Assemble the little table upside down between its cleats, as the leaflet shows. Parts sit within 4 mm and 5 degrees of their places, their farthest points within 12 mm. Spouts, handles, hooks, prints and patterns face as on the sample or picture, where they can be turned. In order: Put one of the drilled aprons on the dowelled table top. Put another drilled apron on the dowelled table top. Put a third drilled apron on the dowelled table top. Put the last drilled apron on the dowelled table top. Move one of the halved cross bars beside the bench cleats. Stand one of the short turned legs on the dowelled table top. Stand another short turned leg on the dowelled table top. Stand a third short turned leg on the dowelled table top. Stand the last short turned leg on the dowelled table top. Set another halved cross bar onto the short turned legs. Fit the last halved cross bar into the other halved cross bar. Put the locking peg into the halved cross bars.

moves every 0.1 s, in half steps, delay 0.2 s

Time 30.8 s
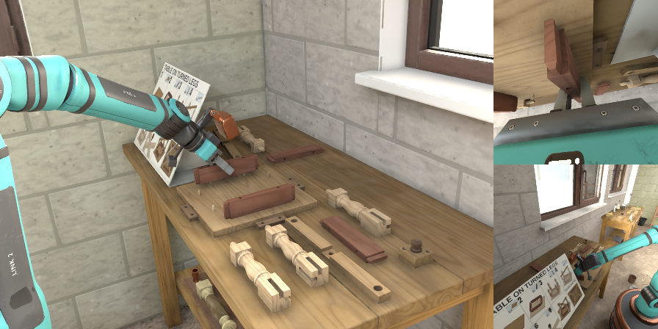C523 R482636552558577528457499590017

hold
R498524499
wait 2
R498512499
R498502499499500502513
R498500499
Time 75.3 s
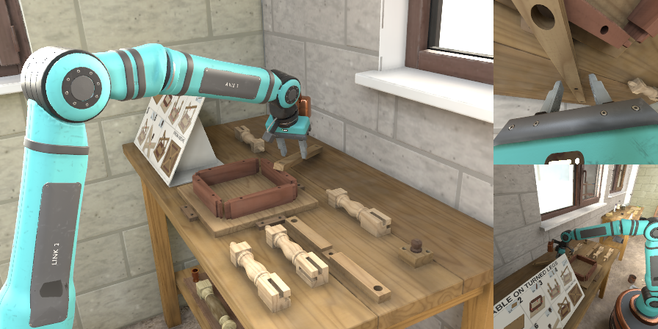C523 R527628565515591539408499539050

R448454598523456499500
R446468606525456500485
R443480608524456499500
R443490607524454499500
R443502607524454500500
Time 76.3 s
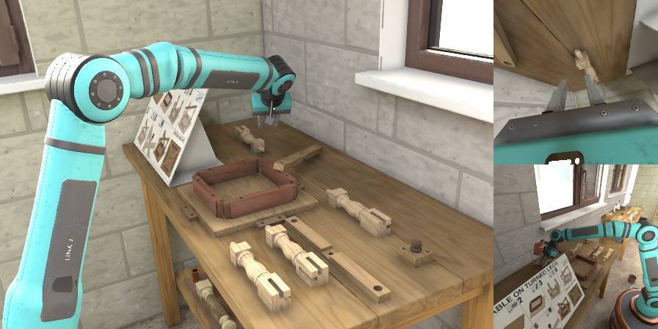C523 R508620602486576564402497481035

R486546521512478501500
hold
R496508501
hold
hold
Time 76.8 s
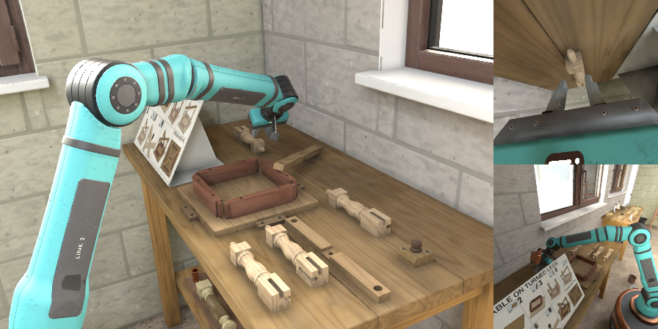C523 R504630609474570567407500464035

hold
R499518497
R497538497
R497560497
R497566497
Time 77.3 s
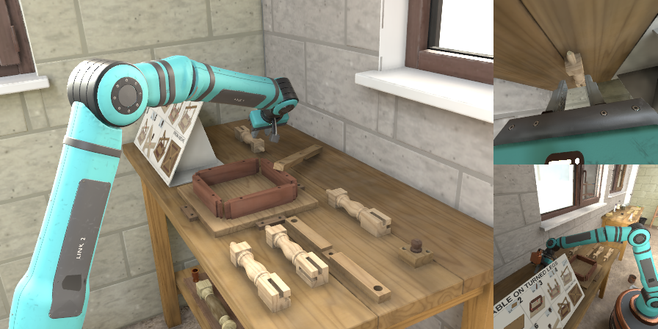C523 R504631609474569567407500463035

R499558497
R499544497
R499526497
R499512497
hold
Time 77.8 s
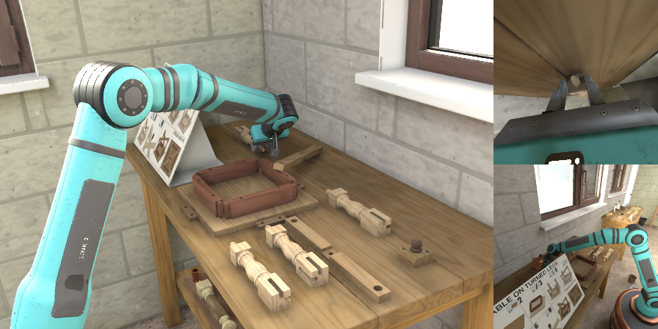C523 R504643609474569567407500464035

R499498497498500499472
hold
hold
hold
hold
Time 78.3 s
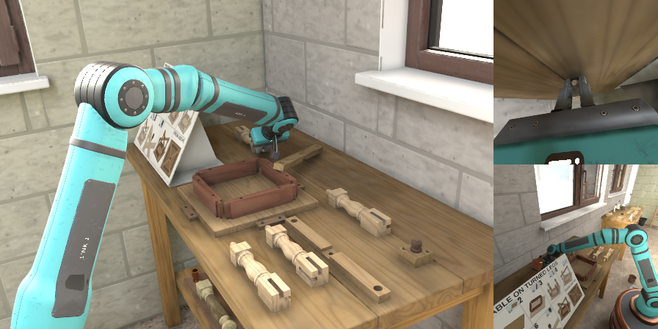C523 R504644609474570567407500464014

hold
R499470497498496495500
R499444497496492488500
R500412496494482478500
R501392492491476470500
R502382490489472465500
R503376488487470463500
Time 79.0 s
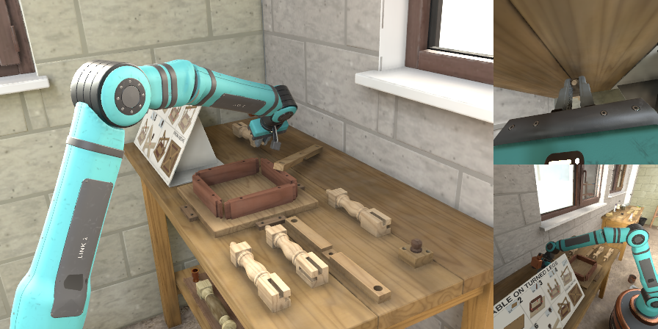C523 R504636609475574563409505459014

R504374484487470461500
R506376478486470461500
R507378471485470461500
R509380464486470462500
R510380456486468460500
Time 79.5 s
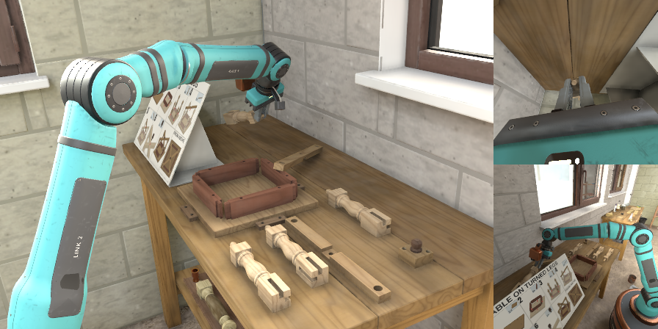C523 R505612606485585550425523438014

R510382450487468461500
R513386439486468460500
R516394430484470461500
R519402420485470461500
R522412411485470460500
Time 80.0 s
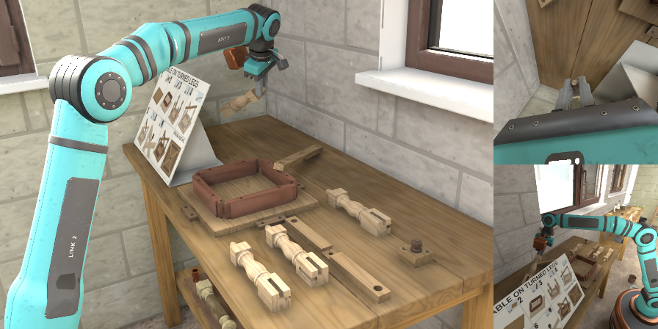C523 R507592598497592540445532423014

R523422401486470460500
R524434393485470461500
R525448387485470461500
R527460380484468461500
R527472378484468461500
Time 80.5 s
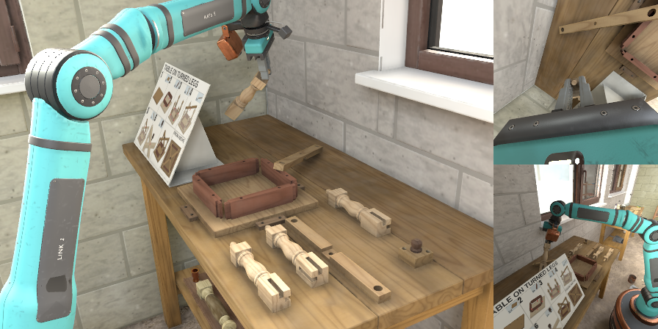C523 R512576578517594531474534410014

R527480375485468460500
R527488374486470460500
R526492375484470461500
R528496373485470461500
R527498375483470462500
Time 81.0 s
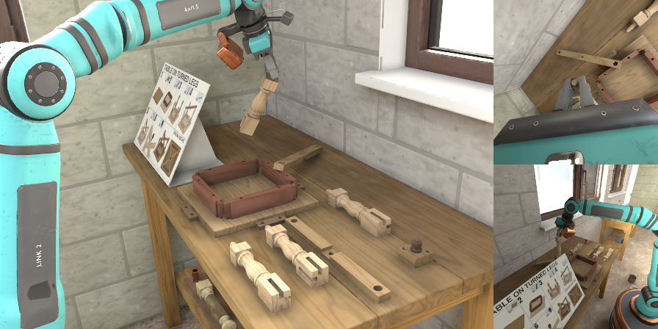C523 R517573558534590527499529404014

R528500374485470461500
R527504374483468459500
R527508377485468461500
R524512380484470461500
R520522395487474465500
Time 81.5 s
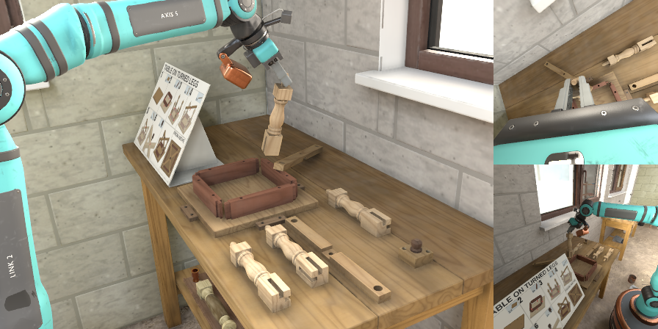C523 R524573532553581527528514405014

R516532417489478471500
R511538444
R504536469496492490500
R500526485
R498514495
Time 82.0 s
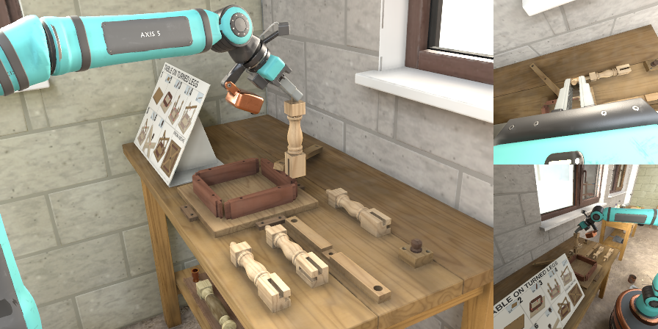C523 R527578517562572530542501409014

hold
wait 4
R499498497
R501500498
R501504498
R499504497
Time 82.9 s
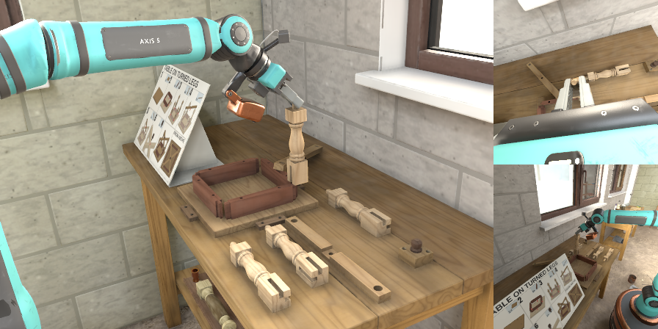C523 R527581516563572530543500410014

R496504498
R492500498
R491498500
R491498500
R496502500500500500500
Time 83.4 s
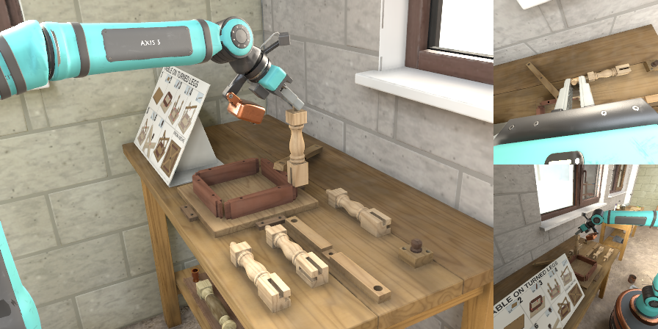C523 R527582516563572530543500409014

R501506498
R502506496
hold
hold
hold
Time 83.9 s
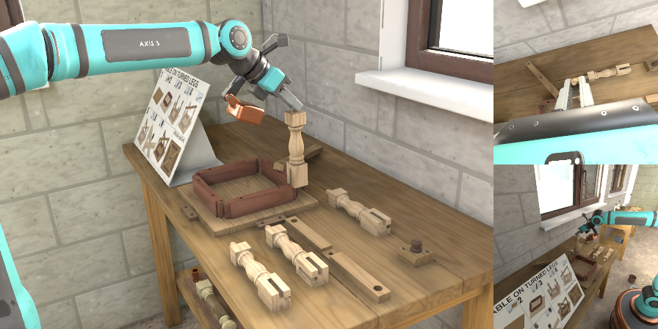C523 R527583517563572530543500410014

R500514500
R500526500
R500542500497500501500
R500554500
R500562500
R500560500
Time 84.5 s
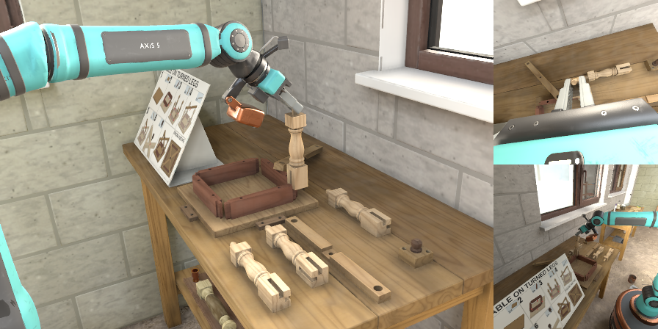C523 R527585516563572530543500410014

R500554500
R500546500
R500534500
R498528499
hold
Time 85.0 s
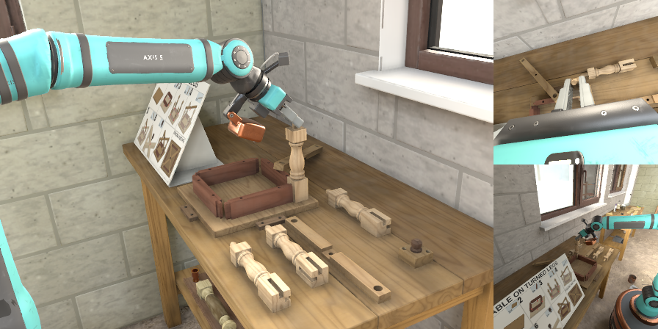C523 R527593517564571530543500409014

hold
hold
R502514501
R502502501496500503515
R502500501
hold
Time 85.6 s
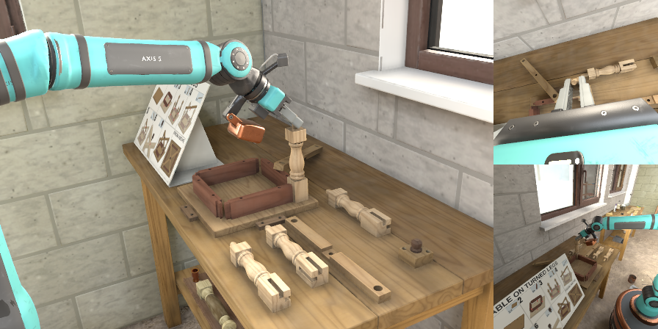C523 R527594517563571530543500410024

hold
hold
hold
hold
R499466497
R497436496502502501529
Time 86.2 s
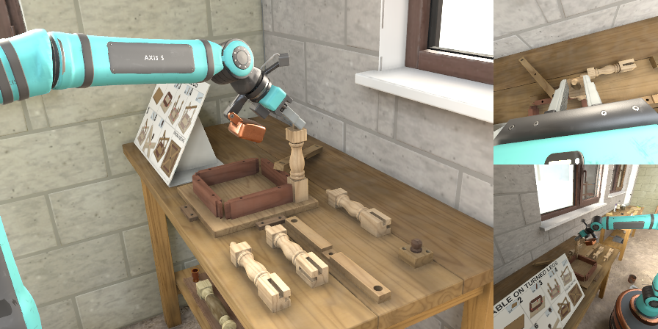C523 R527593517563572529543499410029

R495402491503512504500
R491386482504524506500
R477398454503536508500
R460420425504544510500
R445446399504548512500
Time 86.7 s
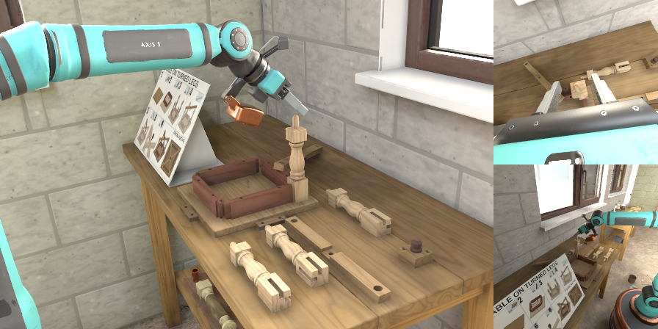C523 R526580516563573526537501407058

R436466385505550512500
R433480378503552513500
R432490378504552513500
R431498377503552512500
R430508379504552512500
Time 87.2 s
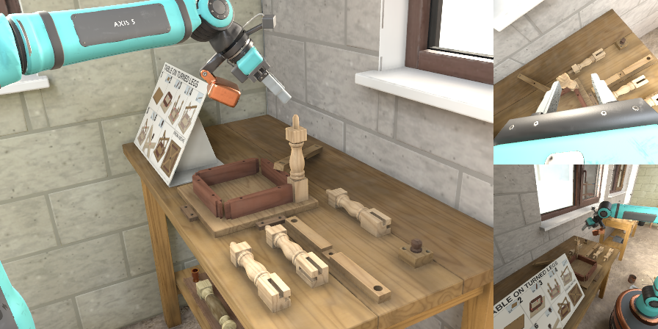C523 R517571499563577510509505401058

R430526381505552514500
R432542387504552514500
R438564396503552514500
R445580407504552514500
R452596419504552513500
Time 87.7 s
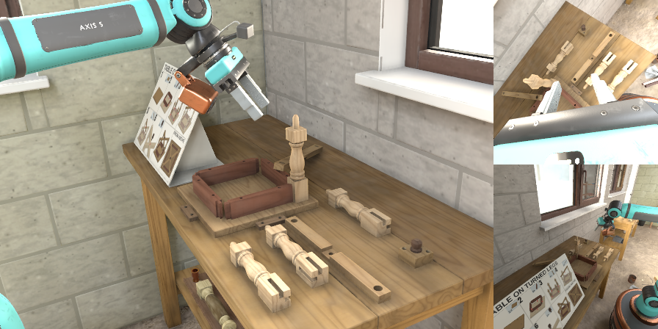C523 R505574476557582492475508404058

R457608433504552514500
R463616445504552513500
R469622456504552514500
R474626467505552514500
R477628475504552515500
